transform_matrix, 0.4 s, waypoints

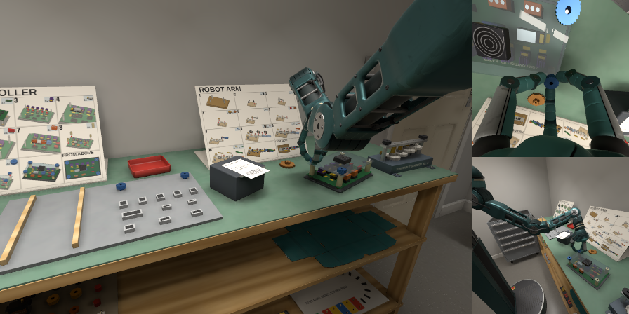R 555 -282 72, 0 0 -100, 13 99 0, 19, tips 0 -17 151, 17 10 152, -15 9 151. Base. Camera -7 290 365, 83 -43 -36, -45 -89 3
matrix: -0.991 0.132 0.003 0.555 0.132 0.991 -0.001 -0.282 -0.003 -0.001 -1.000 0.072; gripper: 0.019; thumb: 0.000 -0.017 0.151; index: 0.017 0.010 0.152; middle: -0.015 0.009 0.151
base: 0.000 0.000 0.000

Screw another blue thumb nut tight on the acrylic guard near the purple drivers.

matrix: -0.984 0.177 0.003 0.555 0.177 0.984 0.002 -0.280 -0.003 0.003 -1.000 0.073; gripper: 0.005; thumb: 0.000 0.000 0.143; index: -0.007 -0.004 0.137; middle: 0.008 -0.004 0.137
base: 0.000 0.000 0.001
